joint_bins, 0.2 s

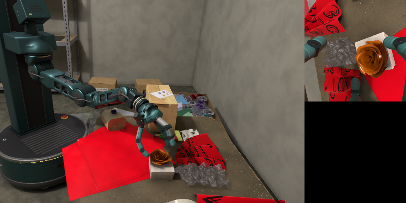R joints -4 77 39 -24 -35 -159, 877 7 595, 68 -11 -73, -72 12 -68, 103, tips 0 -61 152, 52 30 152, -51 30 153. Torso joints 43. Camera 1221 -540 1064, -54 73 -42, 78 62 8

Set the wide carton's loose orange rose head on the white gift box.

127 134 137 134 114 119 178 128 128 128 128 128 128 128 128 128 128
